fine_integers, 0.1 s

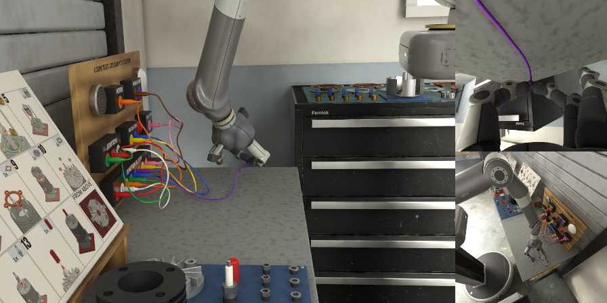R 524 -194 45, -24 -62 -75, 87 -48 12, 2, tips 0 -14 159, 30 98 175, 0 11 162, -30 99 175. Base. Camera 275 1131 411, 22 -94 -24, -97 -22 -3
52350,-19416,4547,22516,12518,-7507,232,0,-1435,15910,3034,9837,17510,0,1127,16152,-3034,9940,17473,0,0,0

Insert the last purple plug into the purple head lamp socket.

52647,-19070,6066,21974,12637,-6871,0,0,948,14147,3034,9644,17607,0,-2551,13017,-3034,9872,17507,15,0,0
